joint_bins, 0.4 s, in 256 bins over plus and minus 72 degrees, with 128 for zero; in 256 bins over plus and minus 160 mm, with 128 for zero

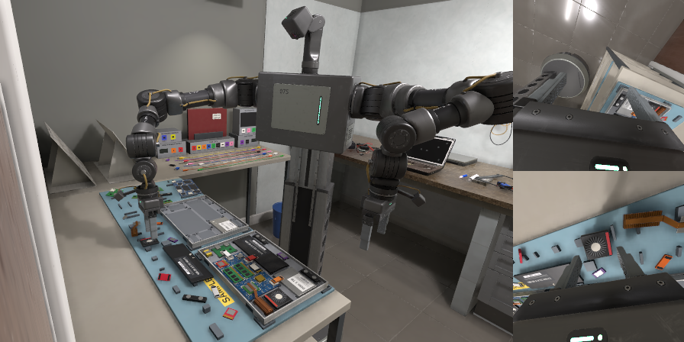R joints 81 41 -108 84 -57 -2 -17, 564 -325 52, 8 13 -99, -50 -85 -15, 64. L joints 106 51 -125 129 -66 -6 -122, 398 338 160, 0 0 -100, 97 -26 0, 110. Torso joints 823. Base. Camera 1182 364 570, -85 -42 -32, -46 89 5

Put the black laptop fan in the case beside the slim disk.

125 125 127 124 130 125 128 149 128 128 128 128 128 128 128 255 128 128 128 128
